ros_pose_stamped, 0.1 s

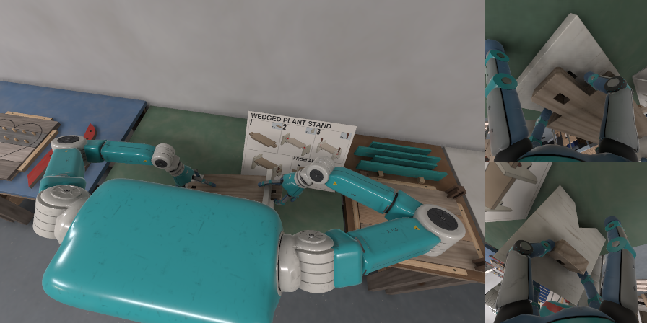R 318 -221 129, 0 49 -87, -100 0 0, 50, tips 0 -31 122, 75 0 122, 0 32 122, -75 0 122. L 322 106 41, -3 -43 -90, 100 -3 -2, 73, tips 0 44 123, 97 0 108, 0 -43 123, -96 0 109. Base. Camera -87 -145 878, 57 8 -82, 18 -98 2
right_pose: {position: {x: 0.3179, y: -0.2211, z: 0.1290}, orientation: {x: -0.683, y: 0.686, z: 0.179, w: 0.179}}
right_gripper: {position: 0.0495}
right_thumb: {thumb_x: 0.0000, thumb_y: -0.0310, thumb_z: 0.1222}
right_index: {index_x: 0.0750, index_y: 0.0000, index_z: 0.1222}
right_middle: {middle_x: 0.0000, middle_y: 0.0319, middle_z: 0.1224}
right_ring: {ring_x: -0.0754, ring_y: 0.0000, ring_z: 0.1219}
left_pose: {position: {x: 0.3225, y: 0.1055, z: 0.0410}, orientation: {x: 0.697, y: 0.682, z: -0.165, w: 0.149}}
left_gripper: {position: 0.0734}
left_thumb: {thumb_x: 0.0000, thumb_y: 0.0436, thumb_z: 0.1235}
left_index: {index_x: 0.0971, index_y: 0.0000, index_z: 0.1078}
left_middle: {middle_x: 0.0000, middle_y: -0.0432, middle_z: 0.1232}
left_ring: {ring_x: -0.0956, ring_y: 0.0000, ring_z: 0.1091}
base: {forward: 0.0000, left: 0.0000, turn_left: 0.000}

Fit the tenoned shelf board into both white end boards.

right_pose: {position: {x: 0.3177, y: -0.2212, z: 0.1302}, orientation: {x: -0.683, y: 0.685, z: 0.180, w: 0.179}}
right_gripper: {position: 0.0349}
right_thumb: {thumb_x: 0.0000, thumb_y: -0.0055, thumb_z: 0.1104}
right_index: {index_x: 0.0749, index_y: 0.0000, index_z: 0.1223}
right_middle: {middle_x: 0.0000, middle_y: -0.0032, middle_z: 0.1044}
right_ring: {ring_x: -0.0750, ring_y: 0.0000, ring_z: 0.1220}
left_pose: {position: {x: 0.3225, y: 0.1150, z: 0.0527}, orientation: {x: 0.697, y: 0.682, z: -0.165, w: 0.149}}
left_gripper: {position: 0.0739}
left_index: {index_x: 0.0965, index_y: 0.0000, index_z: 0.1084}
left_middle: {middle_x: 0.0000, middle_y: -0.0435, middle_z: 0.1233}
left_ring: {ring_x: -0.0962, ring_y: 0.0000, ring_z: 0.1089}
base: {forward: 0.0001, left: 0.0000, turn_left: 0.000}
